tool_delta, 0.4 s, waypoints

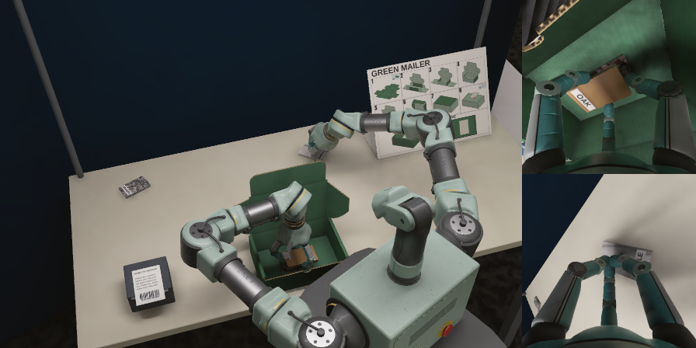R 113 1364 1505, -35 79 50, 45 62 -65, 0, tips 0 -5 147, 6 4 147, -6 4 148. L 32 1370 1044, 0 100 0, -96 0 -28, 58, tips 0 34 146, 34 -20 146, -32 -19 146. Base. Camera 1409, -3 70 71, 100 4 0

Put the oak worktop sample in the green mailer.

R500500500t500510495i489493492m514491491 L500500512500500500485t500499499i486502497m512502497 B500499500
